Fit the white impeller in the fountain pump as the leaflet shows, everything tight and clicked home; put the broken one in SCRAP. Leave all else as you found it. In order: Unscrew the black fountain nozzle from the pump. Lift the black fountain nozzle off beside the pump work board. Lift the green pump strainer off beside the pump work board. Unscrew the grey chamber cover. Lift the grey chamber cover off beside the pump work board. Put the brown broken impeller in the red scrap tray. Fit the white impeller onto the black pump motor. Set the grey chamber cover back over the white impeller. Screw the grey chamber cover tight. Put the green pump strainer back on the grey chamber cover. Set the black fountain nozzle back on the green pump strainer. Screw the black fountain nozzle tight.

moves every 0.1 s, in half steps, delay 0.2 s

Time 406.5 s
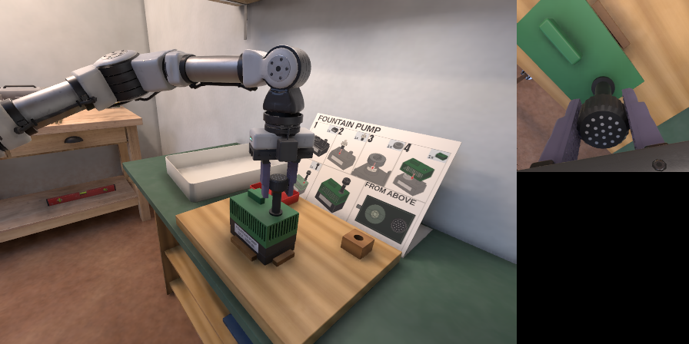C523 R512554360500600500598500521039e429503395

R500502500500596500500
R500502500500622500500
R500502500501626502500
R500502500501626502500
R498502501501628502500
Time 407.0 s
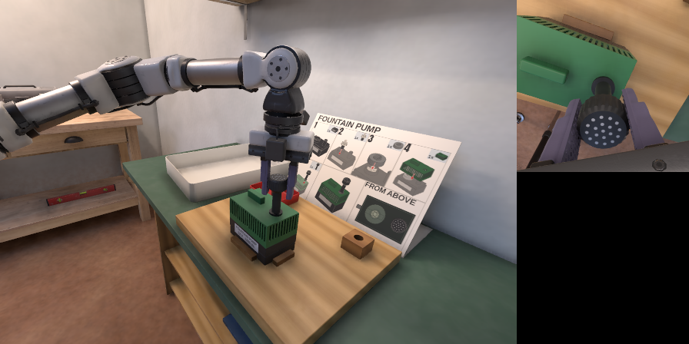C523 R512554360500600500594500467039e430505396

R498502501501628502500
R498502501501626502500
R498502501501626502500
R498502501501626502500
R498502501503628501500
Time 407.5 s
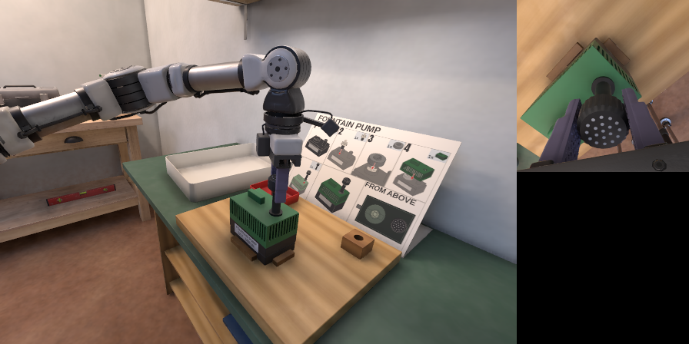C523 R513554360501600499511499401039e431510397

R496502501503628501500
R499502503503626501500
R499502503503626501500
R499502503503626501500
R499502503503626501500e500498500
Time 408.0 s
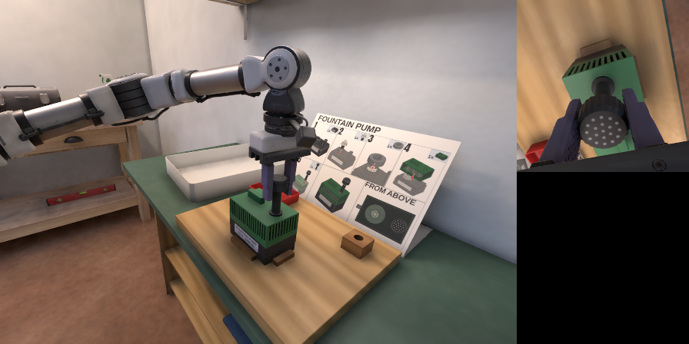C523 R512554360500600499410500456039e432513398

R499502503501626502500
R499502503501628502500
R501502502501628502500
R501502502501624502500
R501502502501608502500
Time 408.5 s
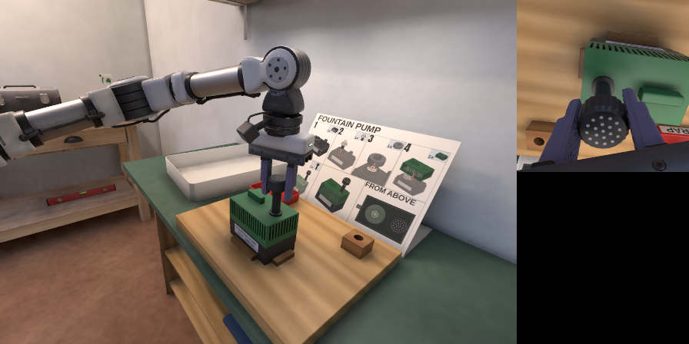C523 R512554360500600499422501562039e432515398

R501502502501586502500
R501502502503550501500
R501502502503522501500
hold
hold
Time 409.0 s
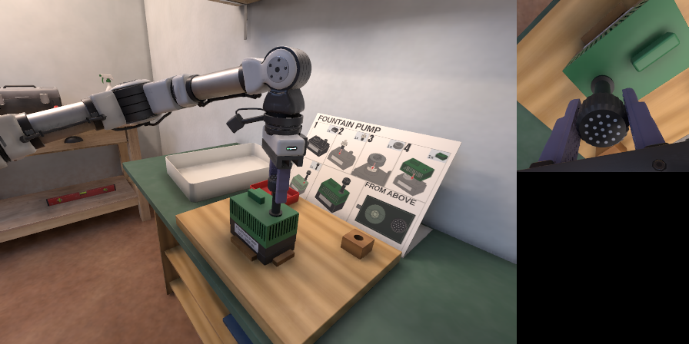C523 R512554360500600500480500598039e433517398

R498502501500504500531
hold
hold
hold
hold
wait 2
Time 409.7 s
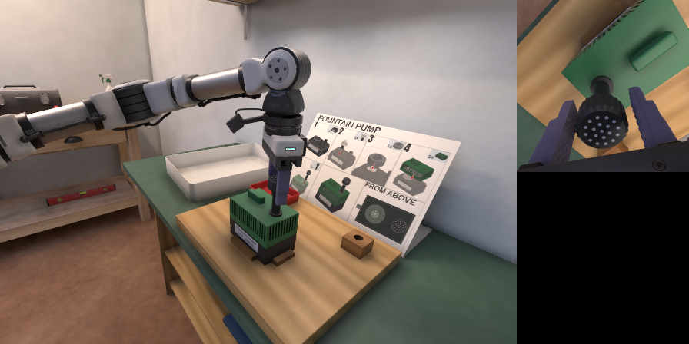C523 R512555360500600500482500598059e433517398

hold
R500496500
R500472500e496466493
R500442500499498498500e492442488
R500420500501480489500
R497418497502458480500
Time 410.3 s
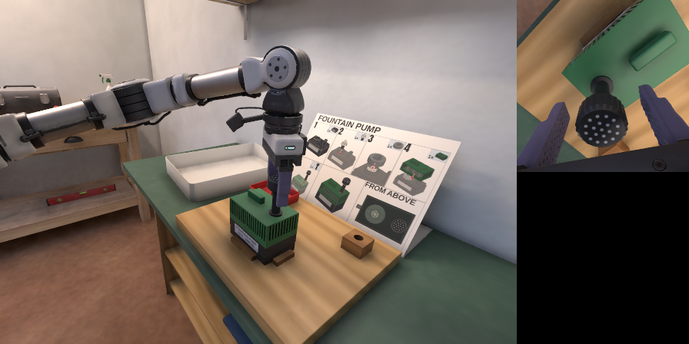C523 R512553360500600500483500599070e432515398

R489434497499438471500e458468526
R480452498494428464500e446480541
R474470498489424459500e435488551
R471478495484424459500e432488548
R467484494478424459500
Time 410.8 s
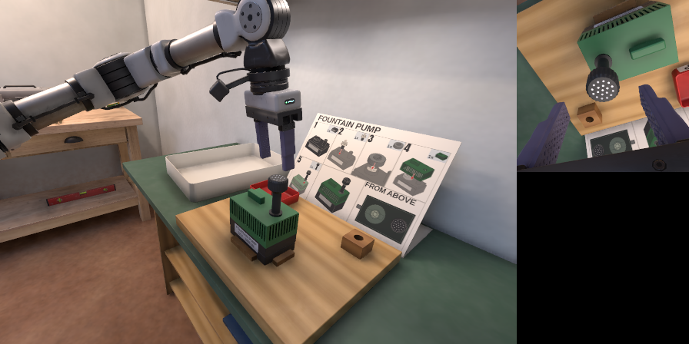C523 R510536360519598503447508585070e424503401

R465486495474426458500
R462488494470430459500
R460488494469438462500
R460488494473454469500
R467490494480470479500
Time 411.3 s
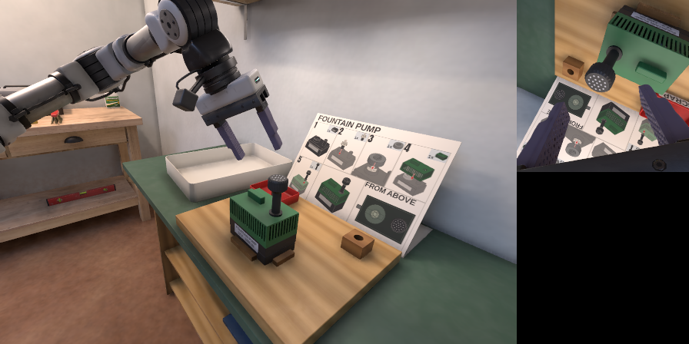C523 R501531358550586508417545532070e406501412

R480496496491486490500
hold
hold
hold
hold
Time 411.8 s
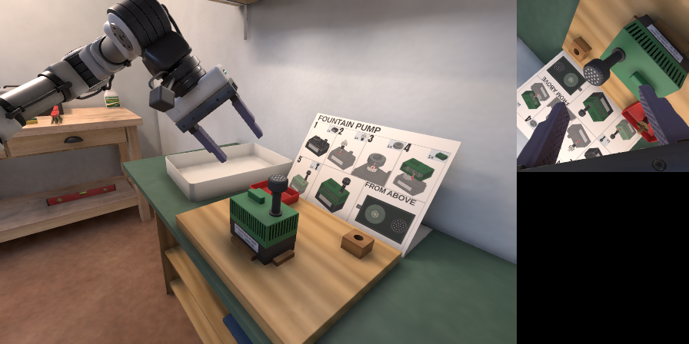C523 R495529357561578509421561504070e397501416

hold
hold
hold
hold
hold
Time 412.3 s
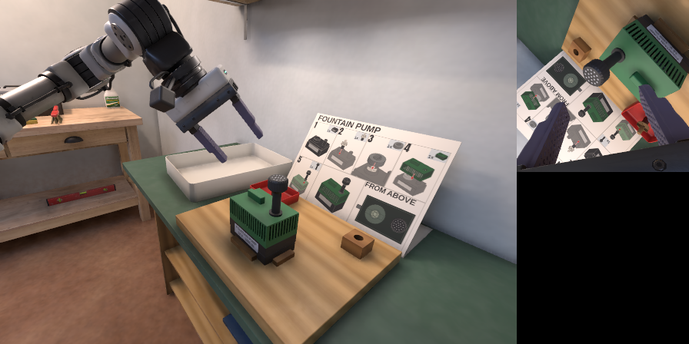C523 R495529357561579509421561504070e398501416

hold
hold
hold
hold
hold
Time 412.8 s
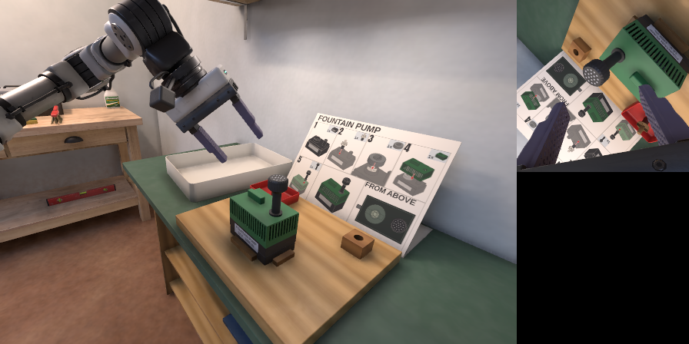C523 R495529357561579509421561504070e398501416

done
